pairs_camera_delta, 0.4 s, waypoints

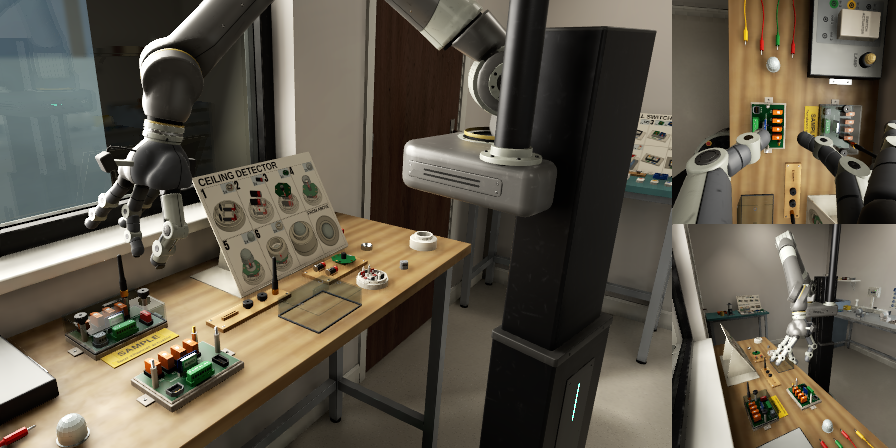R -304 40 822, -19 96 18, -78 -26 57, 36, tips 0 -31 176, 30 125 157, 0 28 178, -30 124 157. Base. Camera 550, 1 -95 -32

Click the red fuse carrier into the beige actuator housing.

position x=+35 y=-83 z=+56 rotation rx=+0.0 ry=+0.1 rz=-0.5 grip=-1 thumb thumb_x=+0 thumb_y=+0 thumb_z=-1 index index_x=+0 index_y=+0 index_z=+1 middle middle_x=+0 middle_y=+0 middle_z=+0 ring ring_x=+0 ring_y=+0 ring_z=+0 | base forward=+0 left=+0 turn_left=+0.0
